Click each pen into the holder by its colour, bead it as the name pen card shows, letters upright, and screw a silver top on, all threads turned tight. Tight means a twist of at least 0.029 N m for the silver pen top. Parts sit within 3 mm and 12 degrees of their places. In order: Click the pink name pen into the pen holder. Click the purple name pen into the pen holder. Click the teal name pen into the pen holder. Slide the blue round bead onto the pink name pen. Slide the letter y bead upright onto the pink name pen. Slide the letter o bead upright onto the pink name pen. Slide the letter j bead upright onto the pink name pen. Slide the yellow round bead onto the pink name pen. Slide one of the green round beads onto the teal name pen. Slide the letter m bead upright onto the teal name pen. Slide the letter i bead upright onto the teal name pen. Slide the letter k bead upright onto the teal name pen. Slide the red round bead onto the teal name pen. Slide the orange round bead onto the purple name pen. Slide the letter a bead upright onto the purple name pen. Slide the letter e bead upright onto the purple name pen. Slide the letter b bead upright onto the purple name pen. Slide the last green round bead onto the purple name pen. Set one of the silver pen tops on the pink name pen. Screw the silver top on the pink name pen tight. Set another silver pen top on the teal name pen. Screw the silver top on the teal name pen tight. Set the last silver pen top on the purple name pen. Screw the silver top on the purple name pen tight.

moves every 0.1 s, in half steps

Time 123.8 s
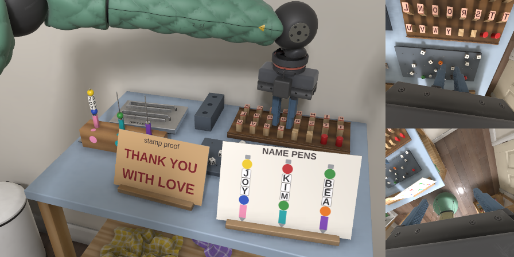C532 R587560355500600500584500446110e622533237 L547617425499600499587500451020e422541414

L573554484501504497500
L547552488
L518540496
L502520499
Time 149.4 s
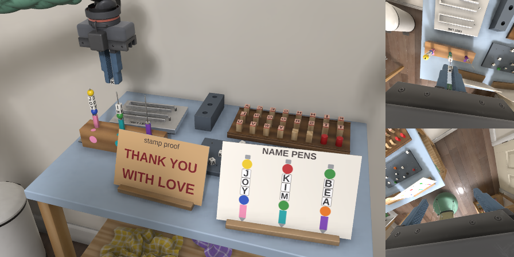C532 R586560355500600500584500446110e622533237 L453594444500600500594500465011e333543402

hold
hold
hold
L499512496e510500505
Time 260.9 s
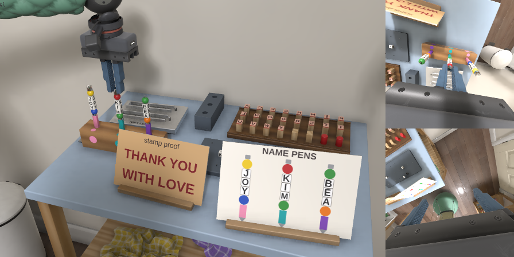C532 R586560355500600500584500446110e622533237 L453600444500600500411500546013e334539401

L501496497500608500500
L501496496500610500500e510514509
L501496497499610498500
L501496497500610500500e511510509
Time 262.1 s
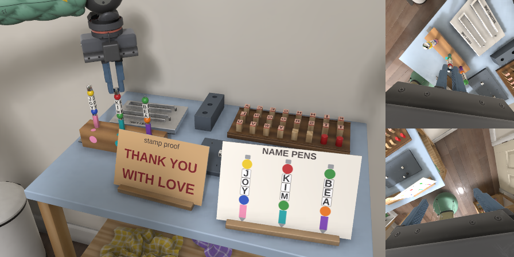C532 R586560355500600500584500446110e622533237 L453600444500600500597500525013e333547403

L501496496500606500500
L501496496500610500500e511512509
L499496498500610500500
L499496498500608500500e513508508
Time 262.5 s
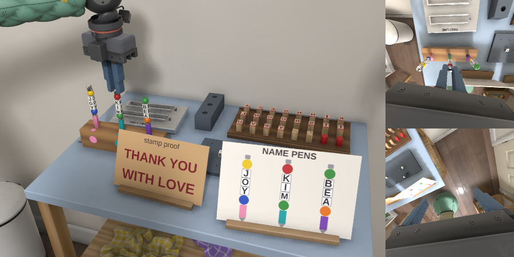C532 R586560355500600500584500446110e622533237 L453600444500600500578500438013e333550404

L501496496500604500507
L501496496500562500500
L499496498500520500500
hold
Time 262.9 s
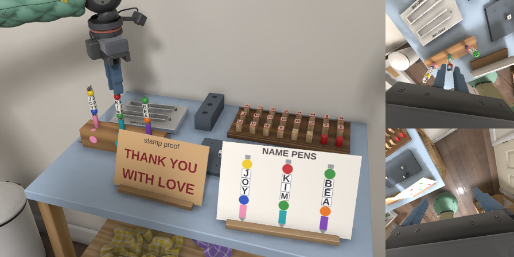C532 R586560355500600500584500446110e622533237 L453600444500600500549500413020e333551404

hold
hold
L501498497500456500500e512492504
L501498497500414500500
L501494496500400500500e514490504
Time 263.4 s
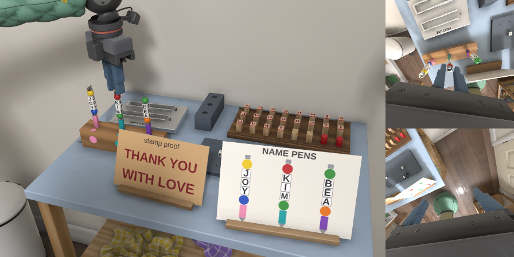C532 R586560355500600500584500446110e622533237 L453600444500600500575500433020e333550404

L499496496500400500500
L499496498500398500500e514488504
L499496498500396500500
L501496497500398500500
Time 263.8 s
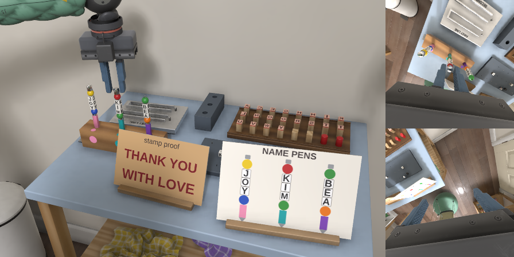C532 R586560355500600500584500446110e622533237 L453600444500600500600500505020e333548403

L501498497500400500500e514490504
L501496497500398500500
L499496496500396500500
L499496496500398500500e514488504
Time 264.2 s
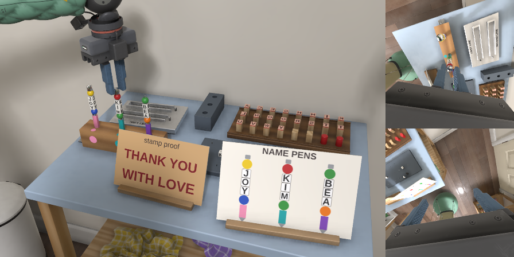C532 R586560355500600500584500446110e622533237 L453600444500600500575500566020e333546403

L499496498500398500500
L501496497500400500500e516484503
L501496497500396500500
L501496497500398500500
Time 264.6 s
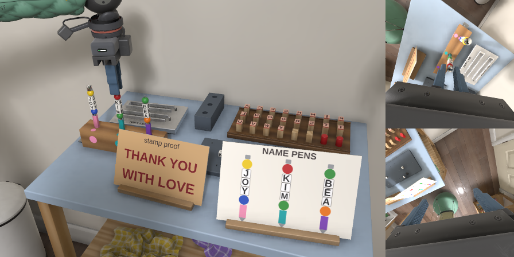C532 R586560355500600500584500446110e622533237 L453600444500600500496500600020e333543402

L499498498500400500500e514488504
L499496498500400500500
L499494496500396500500
L499498496500396500500e515486501
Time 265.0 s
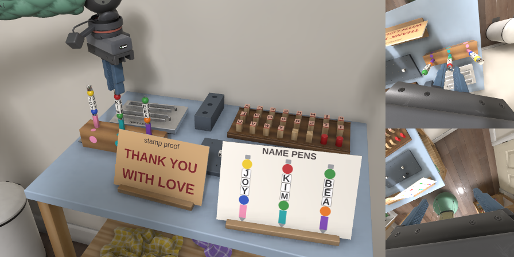C532 R586560355500600500584500446110e622533237 L453600444500600500428500569020e333541402

L501498497500398500500
L501496497501398502500
L499496498501398502500e518480502
L499496498500396500500
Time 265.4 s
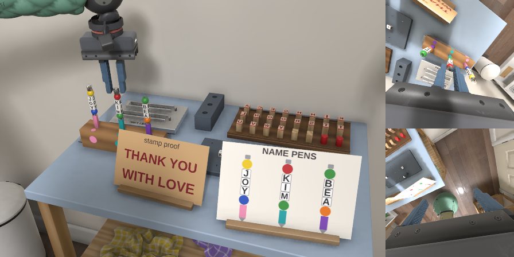C532 R586560356500600500584500446110e622533237 L453600444500600500400500498020e334537401

L501494496500398500500
L499498496500400500500e518484502
L499496498500398500500
L499496498500398500500
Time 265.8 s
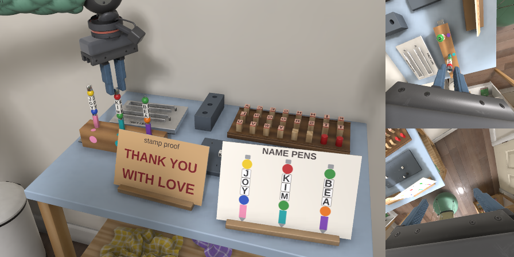C532 R586560355500600500584500446110e622533237 L453600444500600500423500436020e335534399

L501498497500398500500e520480502
L501496497500398500500
L499494498500406500500
L499496498500442500500
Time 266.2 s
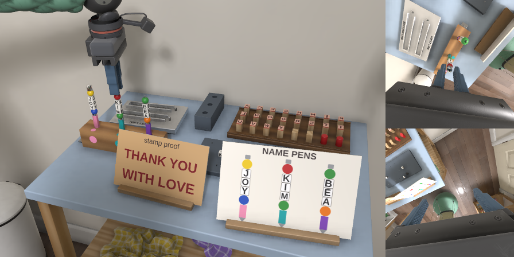C532 R586560355500600500584500446110e622533237 L453600444500600500499500400020e335530398

hold
hold
L499498496500500500490
hold
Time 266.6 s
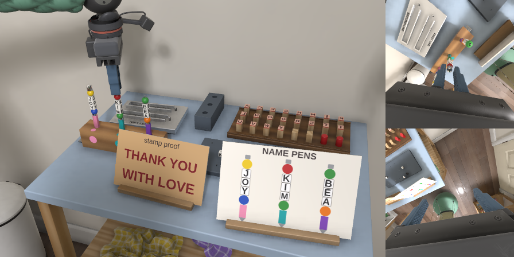C532 R586560355500600500584500446110e622533237 L453600444500600500508500400020e335530398

hold
hold
hold
hold
L501496497500546500500e515502508
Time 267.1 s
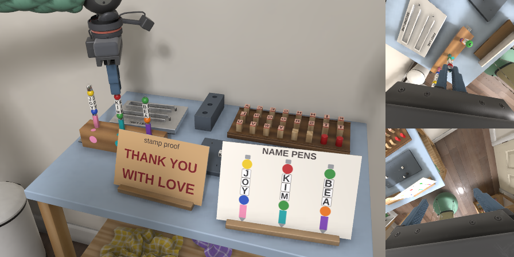C532 R586560355500600500584500446110e622533237 L453600444500600500503500400013e335530398

L501496497500594500500
L501496497500608500500e511518513
L499496498500608500500
L499496496502608499500e508518512
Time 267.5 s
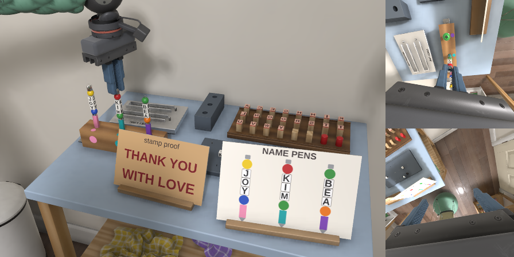C532 R586560356500600500584500446110e622533237 L453600444500600499437499423013e335534400

L501496496502610499500
L501496497500610500500e510516511
L499496498500608500500
L501496497500610500500e510514511
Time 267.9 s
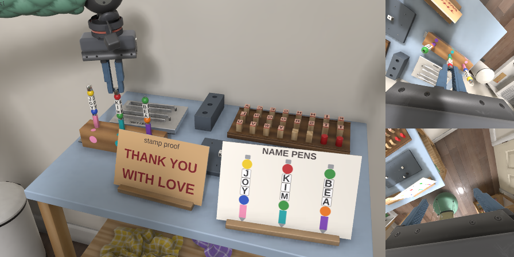C532 R586560355500600500584500446110e622533237 L453600444500600500400500505013e334538401

L501496496500608500500
L501496496500610500500e510514509
L499496498499610498500
L501496497500610500500e510514509
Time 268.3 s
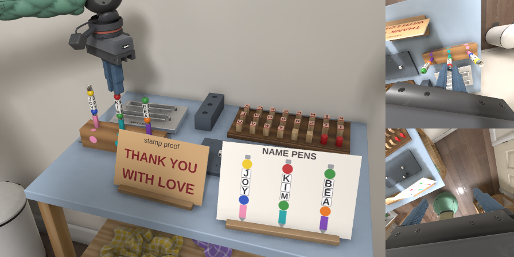C532 R586560355500600500584500446110e622533237 L453600444500600500437500578013e334541402

L501496496500610500500
L501496496500608500500e512512511
L499496498500610500500
L499496498500610500500e511510509
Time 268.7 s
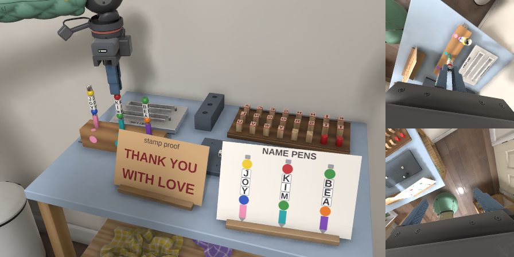C532 R586560355500600500584500446110e622533237 L453600444500600500516500599013e333544402

L501496497500606500500
L501496497500608500500e511510509
L501496496500610500500
L501496496500610500500e511510509
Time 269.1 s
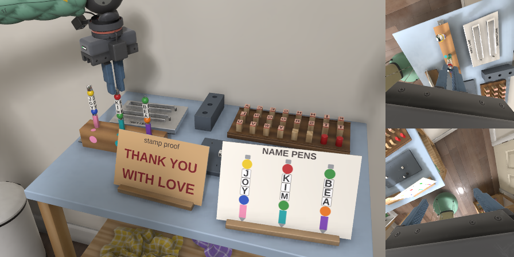C532 R586560355500600500584500446110e622533237 L453600444500600500577500564013e333546403

L499496498500610500500
L499496498500608500500e511510509
L501496497500608500500
L501496496500608500500e514512510
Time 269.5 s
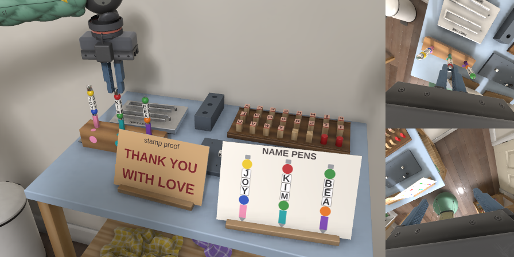C532 R586560355500600500584500446110e622533237 L453600444500600500597500475013e333549404

L501496496500608500500
L501496497500610500500e513508508
L499496498500602500510
L501496496500562500507
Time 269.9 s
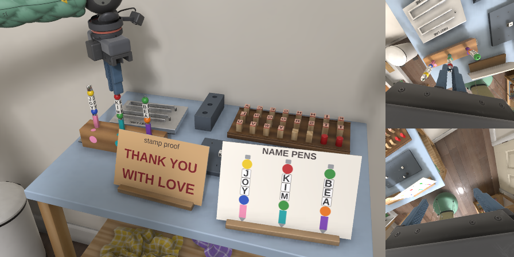C532 R586560355500600500584500446110e622533237 L453600444500600500558500418013e333551404

hold
L499496498500502500500
L499496498500500500500
hold
hold
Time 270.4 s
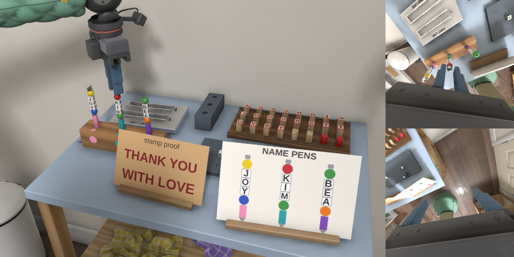C532 R586560355500600500584500446110e622533237 L453600444500600500550500413020e333551404

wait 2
L499498498
L499498498500494500500
L501498497500458500500e512492504
L501498497500418500500
L501496496500402500500e512492504
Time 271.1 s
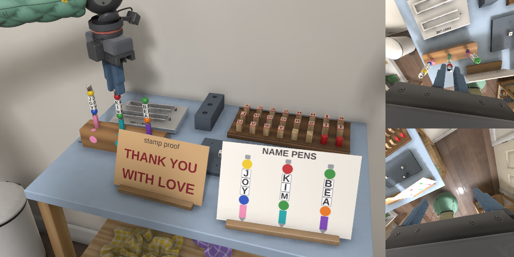C532 R586560355500600500584500446110e622533237 L453600444500600500575500434020e333550404

L499496496500400500500
L499496498500396500500e514488504
L499496498500398500500
L501494497500398500500
